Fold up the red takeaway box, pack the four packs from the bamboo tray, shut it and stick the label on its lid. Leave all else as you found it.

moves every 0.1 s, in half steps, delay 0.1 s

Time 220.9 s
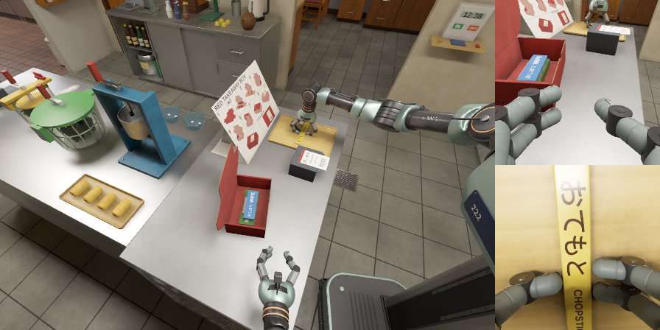C550 R564700469499600500410499543024t500479629i512520631m488520631e626635418 L517672309514531594599500486030t500525646i512477646m488478647e588662242

R503500499t500498500i500499500m500498500
Rt500500499i500499499m500499499
Rt500502499i500499499m500499499
Rt500503499
R502498496t500504499i500498499m500498499
hold
Ri500497499
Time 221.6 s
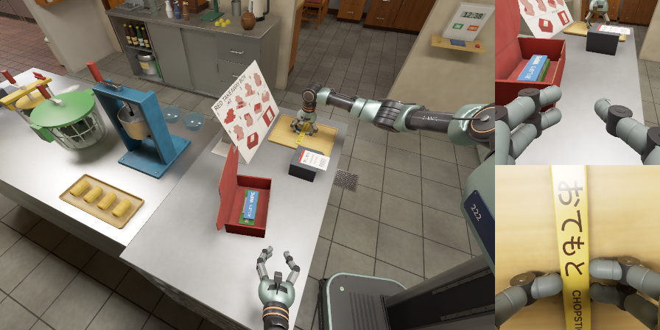C550 R564700469499600500410499543021t500479629i512517630m488517630e626635418 L517672309514531594599500485030t500525646i512477646m488478647e588662242

hold
R503496499
R503492499
R503488499
R502484496
R502480496
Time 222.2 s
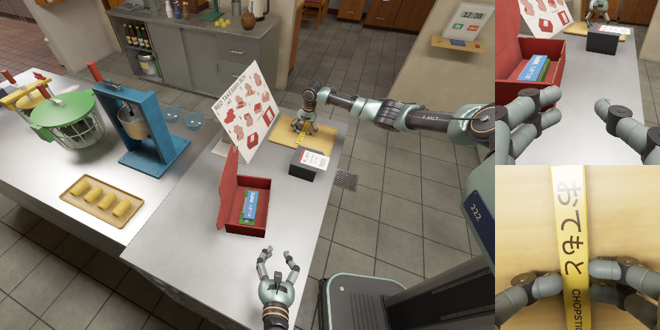C550 R564699469499600500410499543019t500480629i512516630m488517630e626635419 L517672309514531594599500485030t500525646i512477646m488478647e588662242

R502480496i500498500m500497500
R503484499t500503499
hold
Ri500497500m500497499
hold
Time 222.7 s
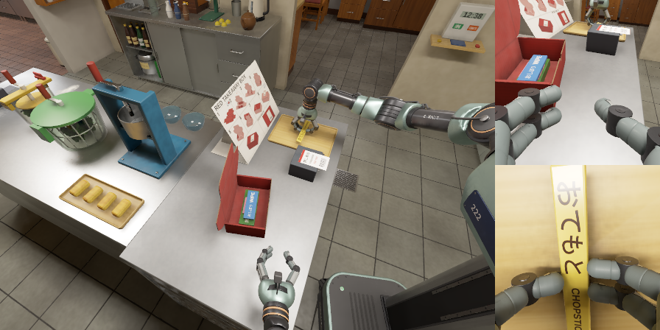C550 R564696469499600500410499543019t500480629i512516630m488516630e627634419 L517672309514531594599500486030t500525646i512477646m488478647e588662242

R502490496
R502458496
R502422494
R495406481
R483412463502498501500
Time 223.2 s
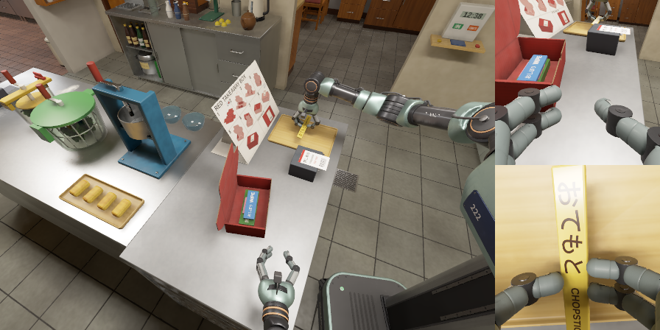C550 R564686468499600501410499543019t500480630i512515631m488515630e629631421 L517672309514531594599500485030t500525646i512477646m488478647e588662242

R466440436504496506500
R451472413505494509500
R445488402505492509500
R443490401507492509500
R443490403506492511500
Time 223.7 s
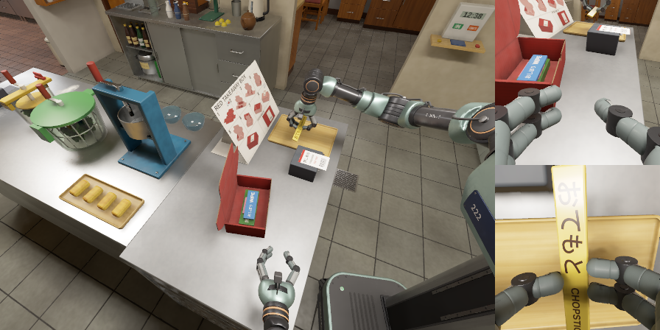C550 R552675449494600505408492539019t500480630i512515631m488515630e630632421 L517672309514531594599500486030t500525646i512477646m488478647e588662242

R443492403504492510500
R443492401504492510500
R443492401507492509500
R445490402507492509500
R442490398506492511500
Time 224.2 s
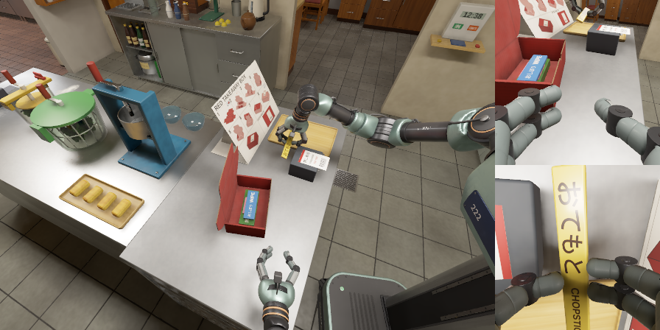C550 R537674423484598510407481531019t500480630i512515631m488515630e620645408 L517672309514531594599500486030t500525646i512477646m488478647e588662242

R443492401506492511500
R445492404507492509500
R445492402507492509500
R445492404507494509500
R443494401505492509500
